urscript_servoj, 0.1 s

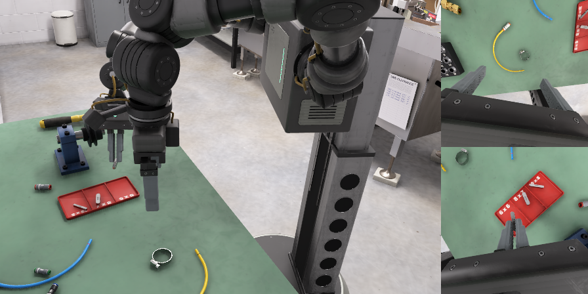R joints 100 -6 -114 71 -37 19 93, 568 155 88, 3 51 -86, 100 -7 -1, 7. L joints -24 135 19 106 -65 34 132, 449 476 247, 0 0 -100, 0 -100 0, 110. Torso joints 711. Camera 407 1024 653, -11 -84 -52, -99 10 4
servoj([1.7478, -0.1087, -1.9885, 1.2441, -0.6421, 0.3364, 1.6224]) # right
rq_move(239) # right
servoj([-0.4246, 2.3477, 0.3400, 1.8577, -1.1386, 0.5992, 2.2961]) # left
rq_move(0) # left
set_torso([0.711])

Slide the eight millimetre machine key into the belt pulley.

servoj([1.7672, -0.0342, -1.9264, 1.3644, -0.7156, 0.2052, 1.7688]) # right
rq_move(254) # right
servoj([-0.4267, 2.3456, 0.3399, 1.8600, -1.1366, 0.5947, 2.2982]) # left
set_torso([0.712])
